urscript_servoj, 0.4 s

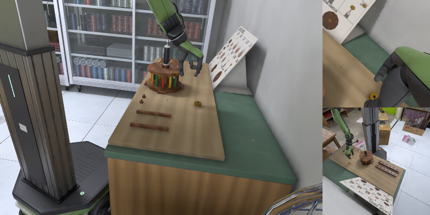R joints -41 53 89 -39 97, 228 -549 876, 1 0 -100, 53 -85 1, 27, tips 15 16 125, 15 71 125, 7 43 73, -10 40 65. Torso joints 902. Base. Camera -583 -832 1169, 79 39 -48, 47 -88 7
servoj([-0.7141, 0.9245, 1.5550, -0.6818, 1.6952])
rq_move(184)
set_thumb([0.015, 0.016, 0.125])
set_index([0.015, 0.071, 0.125])
set_middle([0.007, 0.043, 0.073])
set_ring([-0.010, 0.040, 0.065])
set_torso([0.902])
set_base([0.000, 0.000, 0.0000])

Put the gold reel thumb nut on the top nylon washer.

servoj([-0.5194, 0.7898, 1.2056, -0.5533, 1.6092])
rq_move(189)
set_thumb([0.015, 0.018, 0.125])
set_index([0.015, 0.074, 0.126])
set_middle([0.007, 0.043, 0.075])
set_ring([-0.010, 0.040, 0.067])
set_base([0.000, 0.000, 0.0005])
